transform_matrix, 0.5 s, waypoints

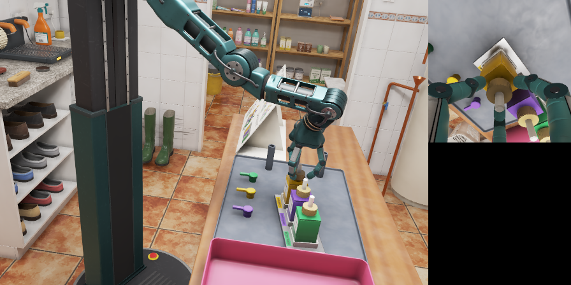R 550 126 130, -1 -8 -100, 82 -57 4, 46, tips 0 -31 152, 28 16 153, -27 16 152. Base. Camera 885 -862 692, -49 76 -44, 82 57 7
matrix: 0.572 0.820 -0.005 0.550 0.817 -0.571 -0.082 0.126 -0.070 0.043 -0.997 0.130; gripper: 0.046; thumb: 0.000 -0.031 0.152; index: 0.028 0.016 0.153; middle: -0.027 0.016 0.152
base: 0.000 0.000 0.000

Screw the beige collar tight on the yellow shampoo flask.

matrix: 0.943 0.328 -0.054 0.551 0.325 -0.944 -0.066 0.126 -0.073 0.045 -0.996 0.129; gripper: 0.021; thumb: 0.000 -0.022 0.150; index: 0.016 0.010 0.149; middle: -0.016 0.009 0.149
